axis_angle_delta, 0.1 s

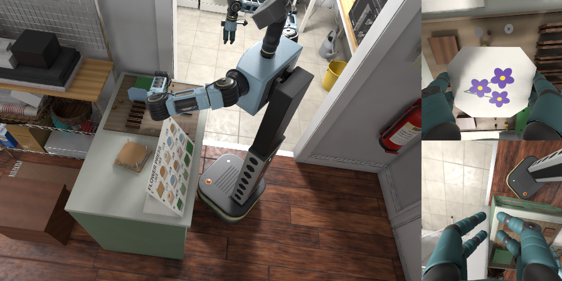R 418 -255 1146, 0 0 -100, -70 71 0, 16, tips 19 -16 131, 19 16 131, -19 16 131, -19 -16 131. L 450 234 933, 0 0 -100, 87 50 0, 112, tips 19 73 127, 19 -74 126, -19 -74 126, -19 73 127. Base. Camera -329 914 2142, 30 -47 -83, -76 -65 9

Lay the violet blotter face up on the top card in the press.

right position: 0.0 0.0 0.0; rotation: -1.00 0.07 -0.01 0.1; index: 0.0 0.0 0.0; middle: 0.0 0.0 0.0; ring: 0.0 0.0 0.0
left position: 1.4 8.2 1.2; rotation: 0.00 0.03 -1.00 2.0; thumb: 0.0 -0.5 0.2; index: 0.0 0.6 0.3; middle: 0.0 0.7 0.3; ring: 0.0 -0.7 0.3
base: 0.0 0.0 0.0
